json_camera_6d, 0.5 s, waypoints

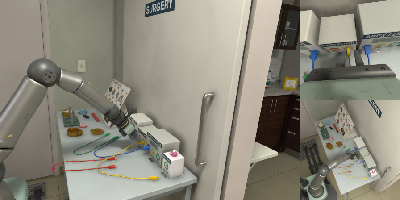R -60 206 1086, 56 68 47, 43 25 -87, 27. Camera 549, 5 -97 -25
{"arm": {"position": [-0.060, 0.206, 1.086], "rotation": [0.709, -0.689, 0.149, 0.427, 0.251, -0.869], "gripper": 0.027}}

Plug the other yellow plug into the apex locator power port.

{"arm": {"position": [-0.043, 0.227, 0.989], "rotation": [0.752, -0.657, 0.053, 0.289, 0.256, -0.923], "gripper": 0.027}}
